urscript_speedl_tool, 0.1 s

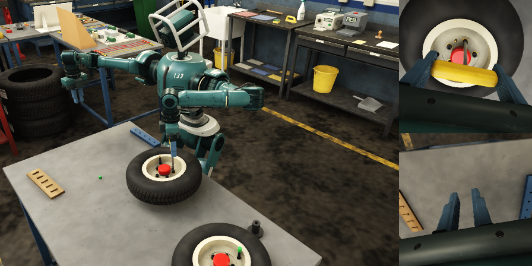R -577 679 1394, 0 100 -1, 65 0 76, 20. L -99 703 1031, 1 100 0, 16 0 -99, 84. Base. Camera 922, 0 53 85, 100 -1 0

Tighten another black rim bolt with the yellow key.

speedl(in_tool([0.000, 0.000, 0.000, 0.00, 0.00, 0.00]), a=5) # right
rq_move(210) # right
speedl(in_tool([-0.007, 0.000, 0.000, -0.02, -0.02, 2.18]), a=5) # left
rq_move(81) # left
set_base([0.000, 0.000, 0.00])
